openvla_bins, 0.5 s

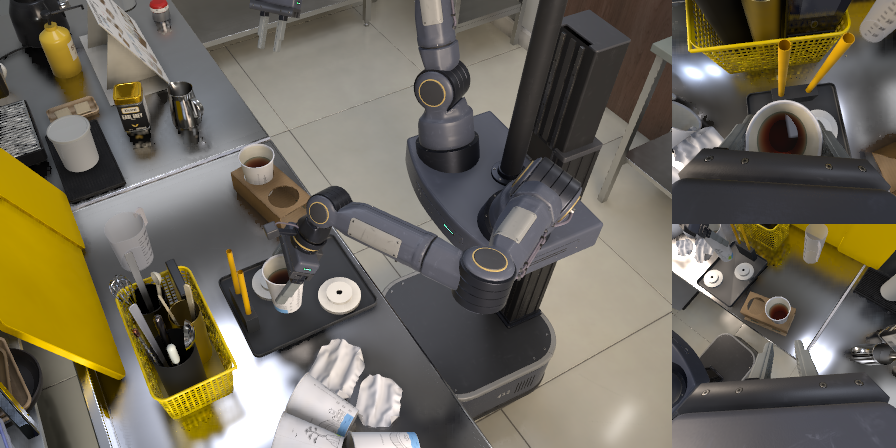R -158 -425 1538, -19 93 31, -93 -27 26, 30. L -120 117 1336, -48 67 57, -25 -73 64, 82. Base. Camera 2009, -2 -66 -75

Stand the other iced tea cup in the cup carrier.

128 128 128 128 128 128 69 125 63 162 128 143 144 179 128 128 128
